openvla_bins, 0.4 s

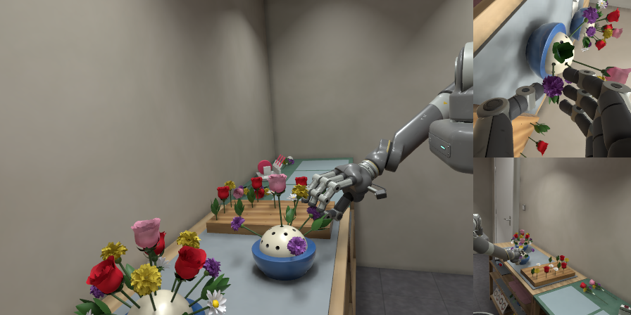R 220 138 886, -81 52 -28, -36 -80 -47, 30, tips 0 -26 175, 30 25 177, 0 28 178, -30 24 177. Base. Camera 426, -9 -98 -16

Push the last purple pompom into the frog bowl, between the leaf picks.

124 131 126 128 128 128 25 128 130 128 128 126 127 128 125 128 128 125 127 128 128 128
